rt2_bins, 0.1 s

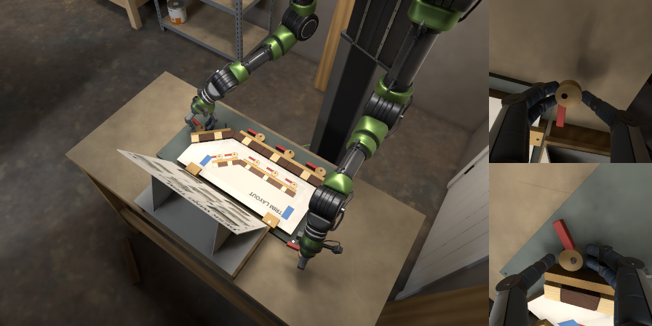R 496 -246 44, 20 -6 -98, -94 27 -21, 45, tips 0 -32 145, 12 30 146, -12 31 146. L 495 396 85, 1 0 -100, 85 52 1, 31, tips 0 23 144, 12 -25 146, -12 -25 146. Base. Camera 812 547 1094, -29 -44 -85, -83 56 -1

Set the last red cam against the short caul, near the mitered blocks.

0 125 122 129 128 123 128 152 128 128 128 128 128 128 128 128 128 116 107 128 128 128 120 223 128 129 128 128 128 128 128 128 128 128 128 128
